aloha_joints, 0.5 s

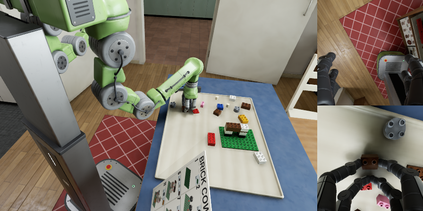R joints 19 -12 45 82 117 152 56, 442 -318 889, 0 0 -100, 74 67 0, 25, tips 19 -20 145, 18 20 145, -18 4 145, -18 -5 145. L joints 22 -10 89 33 122 145 -170, 490 359 997, 0 0 -100, 0 -100 0, 126, tips 18 74 147, 18 -74 147, -18 -74 147, -18 74 147. Torso joints 741. Base. Camera -299 -654 1580, 62 44 -65, 59 -81 1
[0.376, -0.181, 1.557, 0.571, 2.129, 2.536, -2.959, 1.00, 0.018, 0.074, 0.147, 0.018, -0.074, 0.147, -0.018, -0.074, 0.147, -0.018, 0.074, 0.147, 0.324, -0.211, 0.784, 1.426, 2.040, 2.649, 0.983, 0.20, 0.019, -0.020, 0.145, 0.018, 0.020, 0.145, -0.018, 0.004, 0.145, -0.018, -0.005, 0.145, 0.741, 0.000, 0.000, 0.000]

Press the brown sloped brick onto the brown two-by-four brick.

[0.376, -0.181, 1.557, 0.570, 2.129, 2.536, -2.959, 1.00, 0.018, 0.074, 0.147, 0.018, -0.074, 0.147, -0.018, -0.074, 0.147, -0.018, 0.074, 0.147, 0.387, -0.282, 1.008, 1.292, 1.992, 2.706, 0.561, 0.08, 0.019, 0.009, 0.129, 0.018, -0.022, 0.119, -0.018, -0.037, 0.112, -0.018, 0.036, 0.113, 0.741, 0.000, 0.000, 0.000]
